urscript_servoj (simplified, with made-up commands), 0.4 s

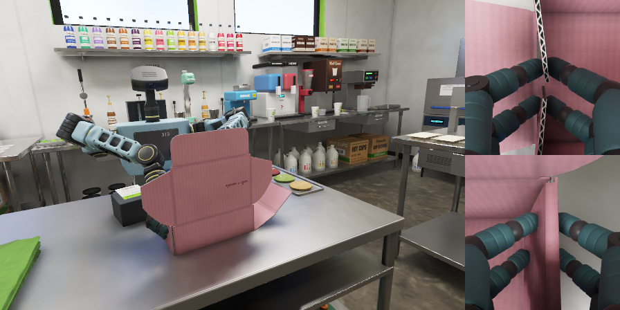R joints 114 16 -125 73 -101 44 -25, 709 -92 49, 71 4 -71, 5 -100 0, 10, tips 19 -9 128, 19 16 129, -19 16 128, -19 -18 128. L joints 109 19 -112 66 -86 66 -41, 664 119 38, 42 1 -91, 3 -100 1, 0, tips 19 8 130, 19 -6 127, -19 -7 126, -19 7 126. Torso joints 569. Base. Camera 1343 -209 390, -88 41 -24, 43 90 -5
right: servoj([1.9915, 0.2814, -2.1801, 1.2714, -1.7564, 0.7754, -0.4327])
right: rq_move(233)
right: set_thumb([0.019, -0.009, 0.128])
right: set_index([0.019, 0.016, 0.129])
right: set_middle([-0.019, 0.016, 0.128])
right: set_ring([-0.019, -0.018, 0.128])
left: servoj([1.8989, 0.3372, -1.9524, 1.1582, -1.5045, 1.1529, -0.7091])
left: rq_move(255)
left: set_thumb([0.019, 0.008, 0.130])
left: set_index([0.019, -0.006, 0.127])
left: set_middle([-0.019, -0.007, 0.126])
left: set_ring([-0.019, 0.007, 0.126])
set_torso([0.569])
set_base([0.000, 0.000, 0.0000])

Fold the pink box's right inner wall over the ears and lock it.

right: servoj([1.9934, 0.2830, -2.1780, 1.2694, -1.7522, 0.7772, -0.4371])
right: rq_move(255)
right: set_thumb([0.018, 0.008, 0.118])
right: set_index([0.019, -0.009, 0.116])
right: set_middle([-0.019, -0.006, 0.118])
right: set_ring([-0.019, -0.004, 0.123])
left: servoj([1.8975, 0.3363, -1.9531, 1.1576, -1.5054, 1.1511, -0.7081])
left: set_thumb([0.019, 0.000, 0.126])
left: set_index([0.019, 0.004, 0.122])
left: set_middle([-0.019, 0.005, 0.120])
left: set_ring([-0.019, -0.005, 0.120])
set_base([0.000, 0.000, -0.0003])
